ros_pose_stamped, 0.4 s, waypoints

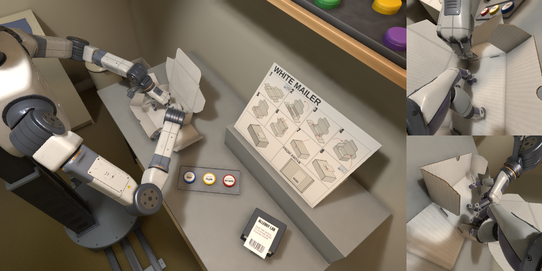R 531 -122 54, 48 1 -88, -1 100 0, 0, tips 14 41 124, 23 55 126, 6 53 125, -10 43 56, -22 42 51. L 503 -2 17, 1 0 -100, -56 83 -1, 67, tips 15 -5 124, 24 -87 125, 7 -87 125, -10 -41 65, -21 -39 58. Base. Camera 192 -782 997, 33 46 -82, 82 -57 0
right_pose: {position: {x: 0.5313, y: -0.1219, z: 0.0535}, orientation: {x: -0.003, y: 0.969, z: 0.003, w: 0.248}}
right_gripper: {position: 0.0000}
right_thumb: {thumb_x: 0.0135, thumb_y: 0.0409, thumb_z: 0.1243}
right_index: {index_x: 0.0234, index_y: 0.0547, index_z: 0.1260}
right_middle: {middle_x: 0.0060, middle_y: 0.0532, middle_z: 0.1248}
right_ring: {ring_x: -0.0099, ring_y: 0.0428, ring_z: 0.0556}
right_little: {little_x: -0.0221, little_y: 0.0418, little_z: 0.0510}
left_pose: {position: {x: 0.5026, y: -0.0016, z: 0.0169}, orientation: {x: -0.291, y: 0.957, z: -0.002, w: 0.004}}
left_gripper: {position: 0.0674}
left_thumb: {thumb_x: 0.0151, thumb_y: -0.0049, thumb_z: 0.1243}
left_index: {index_x: 0.0243, index_y: -0.0872, index_z: 0.1255}
left_middle: {middle_x: 0.0069, middle_y: -0.0872, middle_z: 0.1249}
left_ring: {ring_x: -0.0097, ring_y: -0.0406, ring_z: 0.0645}
left_little: {little_x: -0.0210, little_y: -0.0392, little_z: 0.0583}
base: {forward: 0.0000, left: 0.0000, turn_left: 0.000}

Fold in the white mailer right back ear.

right_pose: {position: {x: 0.5179, y: -0.1245, z: 0.0326}, orientation: {x: 0.019, y: 0.970, z: -0.003, w: 0.241}}
right_thumb: {thumb_x: 0.0187, thumb_y: 0.0568, thumb_z: 0.1183}
right_index: {index_x: 0.0214, index_y: 0.0445, index_z: 0.1220}
right_middle: {middle_x: 0.0057, middle_y: 0.0482, middle_z: 0.1228}
right_ring: {ring_x: -0.0100, ring_y: 0.0421, ring_z: 0.0561}
right_little: {little_x: -0.0218, little_y: 0.0418, little_z: 0.0510}
left_pose: {position: {x: 0.5032, y: 0.0028, z: 0.0069}, orientation: {x: -0.294, y: 0.956, z: 0.001, w: 0.002}}
left_gripper: {position: 0.0657}
left_thumb: {thumb_x: 0.0154, thumb_y: -0.0061, thumb_z: 0.1248}
left_index: {index_x: 0.0232, index_y: -0.0877, index_z: 0.1256}
left_middle: {middle_x: 0.0061, middle_y: -0.0875, middle_z: 0.1257}
left_little: {little_x: -0.0215, little_y: -0.0390, little_z: 0.0577}
base: {forward: 0.0001, left: -0.0002, turn_left: 0.000}
